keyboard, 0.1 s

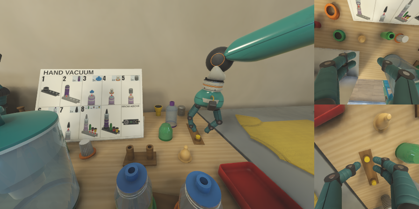R 164 222 339, -8 100 2, -96 -8 27, 28, tips 0 -23 145, 12 22 147, -12 22 147. L -392 98 213, -1 100 0, 99 1 11, 50, tips 0 34 145, 12 -33 147, -12 -33 147. Base. Head -5 21. Camera 1063, 0 35 94, 100 0 0

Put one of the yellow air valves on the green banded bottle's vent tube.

R> f8
